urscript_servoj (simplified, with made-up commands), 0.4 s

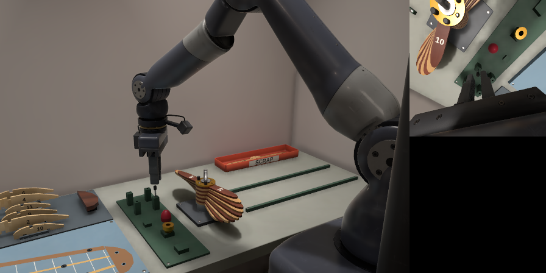R joints -23 51 72 0 57 -32, 547 208 93, 0 0 -100, -82 57 0, 15. Torso joints 519. Base. Camera -277 539 476, 83 -47 -30, -50 -87 0
servoj([-0.4036, 0.8922, 1.2596, -0.0019, 0.9937, -0.5558])
rq_move(221)
set_torso([0.519])
set_base([0.000, 0.000, 0.0000])

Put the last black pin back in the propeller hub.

servoj([-0.4038, 0.9192, 1.2663, -0.0001, 0.9566, -0.5572])
set_base([0.000, 0.000, 0.0002])
